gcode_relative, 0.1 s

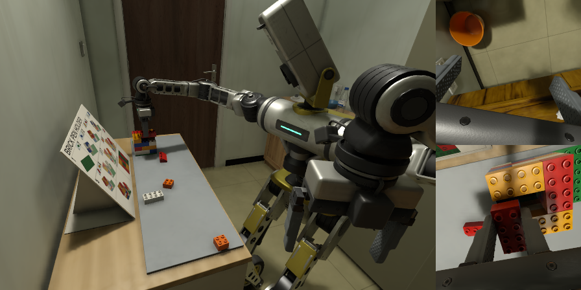R 360 -562 915, 0 0 -100, -22 -98 0, 30. L 400 300 1075, 0 0 -100, -75 66 0, 110. Base. Camera 677 380 1331, -55 -71 -43, -81 59 6

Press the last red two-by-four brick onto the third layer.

T1 G91 G1 X0.5 Y-1.0 Z-3.8 A0.0 B0.0 C0.0 S20.4
